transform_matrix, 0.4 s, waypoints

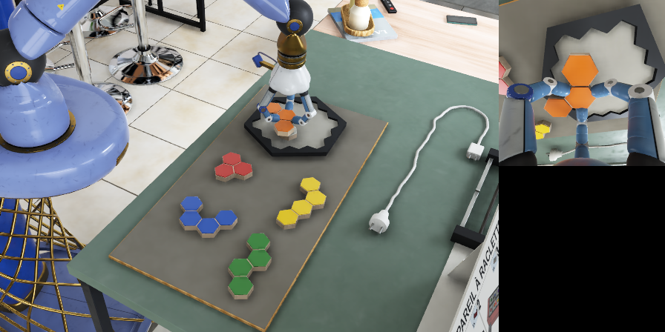R 548 227 56, -1 0 -100, 82 57 -1, 33, tips 0 -27 132, 20 12 132, -20 12 132. Base. Camera 728 -795 864, -19 71 -68, 97 26 0
matrix: -0.569 0.822 -0.008 0.548 0.822 0.569 -0.004 0.227 0.001 -0.008 -1.000 0.056; gripper: 0.033; thumb: 0.000 -0.027 0.132; index: 0.020 0.012 0.132; middle: -0.020 0.012 0.132
base: 0.000 0.000 0.000

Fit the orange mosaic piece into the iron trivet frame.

matrix: -0.896 0.445 -0.002 0.576 0.445 0.896 0.001 0.306 0.002 0.000 -1.000 0.056; gripper: 0.018; thumb: 0.000 -0.007 0.120; index: -0.004 -0.003 0.112; middle: 0.004 -0.002 0.112
